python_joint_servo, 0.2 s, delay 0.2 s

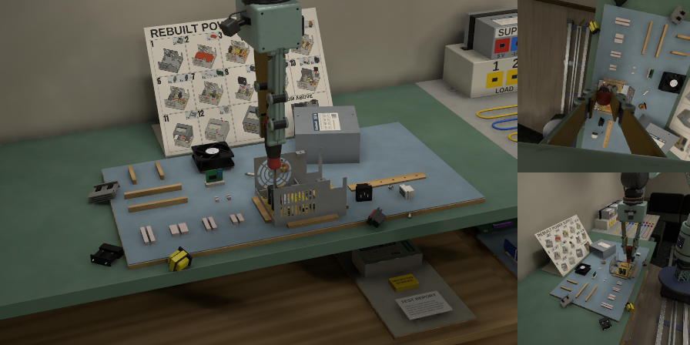R joints -41 50 58 1 72 -27, 771 650 209, -2 1 -100, 92 -39 -2, 30. Torso joints 67. Base. Camera -223 1558 816, 67 -59 -46, -67 -74 -3
arm.servo_j([-0.714, 0.877, 1.020, 0.018, 1.252, -0.466])
arm.gripper.move(0.030)
torso.move(0.067)
base.move(0.000, 0.000, 0.000)

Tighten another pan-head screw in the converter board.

arm.servo_j([-0.712, 0.870, 1.040, 0.018, 1.229, 0.184])
arm.gripper.move(0.021)
